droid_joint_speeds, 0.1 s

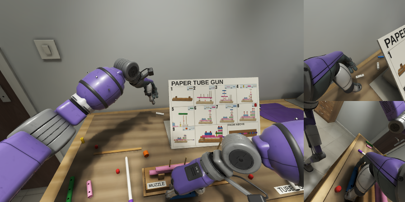R joints 133 47 -124 124 106 -31 -46, 374 -59 23, 10 3 -99, -23 97 0, 52, tips 15 0 125, 15 91 125, 6 44 74, -10 40 66. L joints 103 22 -51 68 56 -69 38, 709 68 166, 1 -35 -94, -100 6 -3, 40, tips 15 -19 124, 23 -74 126, 6 -74 125, -10 -40 66. Torso joints 371. Base. Head 7 30. Camera 193 12 455, 86 11 -50, 13 -99 0

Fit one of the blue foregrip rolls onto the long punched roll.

[0.01, 0.01, 0.01, 0.01, 0.01, -0.01, -0.01, 0.61, 0.000, 0.065, 0.009, -0.001, -0.039, 0.009, 0.000, 0.000, -0.010, 0.000, 0.000, 0.000, -0.08, -0.02, 0.20, 0.14, 0.18, -0.36, 0.77, 0.58, 0.000, 0.000, 0.000, 0.000, 0.000, 0.000, 0.000, 0.000, 0.000, 0.000, 0.000, 0.000, 0.000, 0.000, 0.000, 0.00, 0.00, 0.00]
